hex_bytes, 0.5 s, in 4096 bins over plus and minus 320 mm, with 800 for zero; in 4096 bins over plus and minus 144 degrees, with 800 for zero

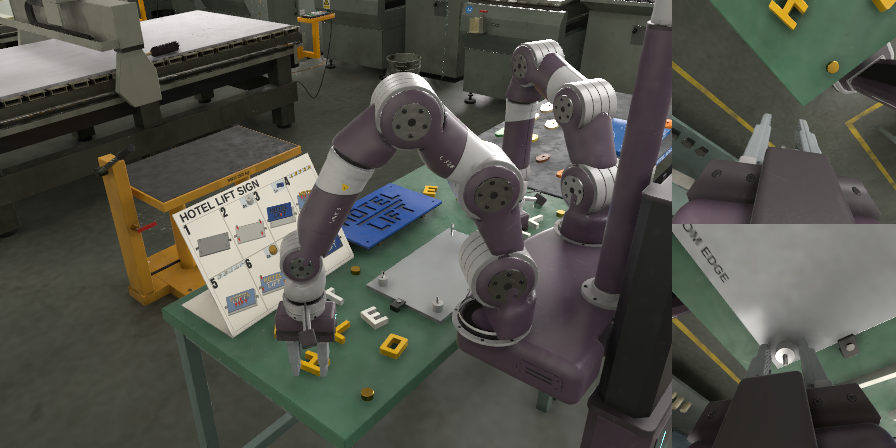R 402 845 1323, 0 100 0, -47 0 88, 41. L -75 719 780, 0 100 0, 100 0 -9, 36. Base. Camera 871, -2 49 87, 100 4 0

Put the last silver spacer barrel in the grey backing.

7EF80775A80080080090C8038017FF8008008009CF800800800
